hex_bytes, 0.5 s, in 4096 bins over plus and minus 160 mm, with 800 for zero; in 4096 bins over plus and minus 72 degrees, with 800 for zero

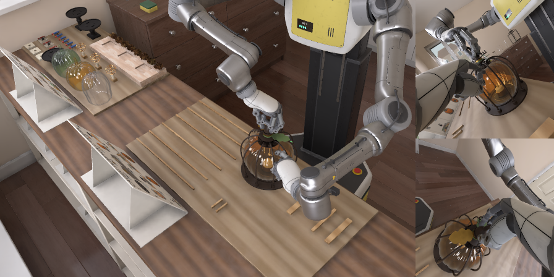R 104 903 984, -1 100 1, 92 1 -40, 18, tips 16 33 133, 27 68 135, 6 66 134, -11 45 63. L 135 1012 875, -22 81 55, 31 59 -74, 0, tips 27 -85 102, 31 -118 131, 5 -44 71, -11 -41 63. Base. Camera 1903, -7 69 72, 99 10 0

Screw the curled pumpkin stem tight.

8087FA80E80880AC22F8E7F480280B8008008008008008007FF80D7DC7FF805800800800800FFF800800800800800800800800800800800800800800800
